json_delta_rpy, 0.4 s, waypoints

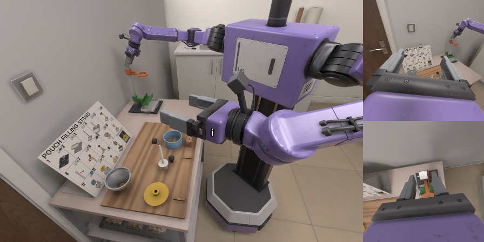R 352 -746 335, 34 -37 -86, -74 -67 0, 41. L 545 80 488, 27 -96 -7, -96 -26 -14, 94. Base. Camera 733 351 710, -45 -65 -62, -79 61 -6

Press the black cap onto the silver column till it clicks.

{"right": {"position": {"x": 16.6, "y": 79.0, "z": 6.9}, "rotation": {"roll": -1.5, "pitch": 5.1, "yaw": 2.0}, "grip": 0.53}, "left": {"position": {"x": 0.1, "y": -0.1, "z": -0.1}}}
